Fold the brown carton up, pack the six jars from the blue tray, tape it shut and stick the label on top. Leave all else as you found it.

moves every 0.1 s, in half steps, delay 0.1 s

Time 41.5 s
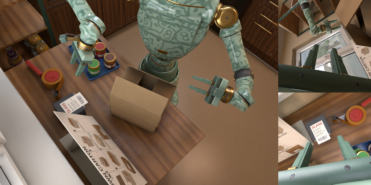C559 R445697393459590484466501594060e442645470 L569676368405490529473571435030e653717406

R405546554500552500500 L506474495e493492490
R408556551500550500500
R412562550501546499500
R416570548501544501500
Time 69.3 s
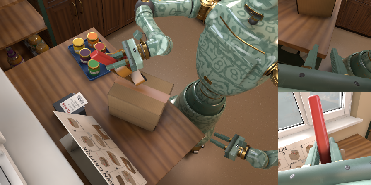C559 R484666375408523469466491593022e522670462 L612751338431542559565500576030e705680311

hold
R503496500503500497500
hold
hold
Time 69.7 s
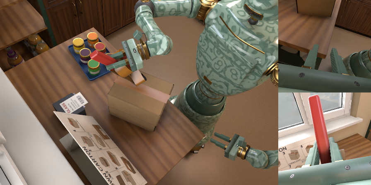C559 R484666375408524469466490593022e522670462 L612751339432542559565500576030e705680311

hold
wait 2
R503498503
hold
hold
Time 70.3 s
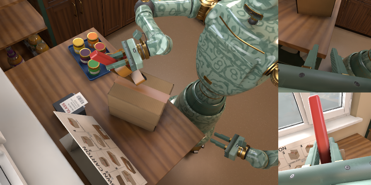C559 R484666376408524469466490593022e522670462 L612751339432542559566500576030e705680311

hold
B500498501
B502491505
B504480511
B506469517
